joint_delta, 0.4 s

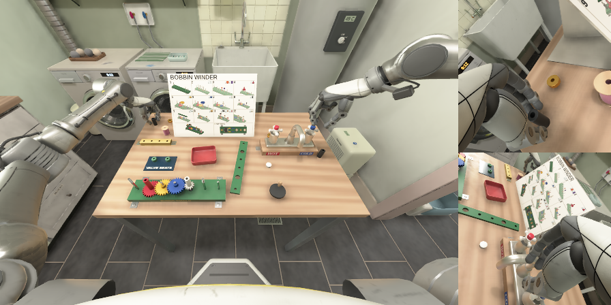R joints 113 95 -108 126 116 -42 -13, 543 -304 202, 0 0 -100, 57 82 0, 19, tips 16 33 134, 26 68 135, 6 68 135, -11 43 72. L joints 54 54 -39 71 78 -61 -13, 790 393 31, 0 0 -100, -85 53 0, 26, tips 15 -30 134, 25 -72 136, 7 -72 136, -11 -44 71. Torso joints 635. Base. Head 0 48. Camera 134 0 512, 67 0 -75, 0 -100 0

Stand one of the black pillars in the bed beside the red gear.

R500500500500500500500499t500500500i500500500m500500500r500500500 L500500500500500500500485t501493501i500511500m499509500r500500500 B500500500 E500500
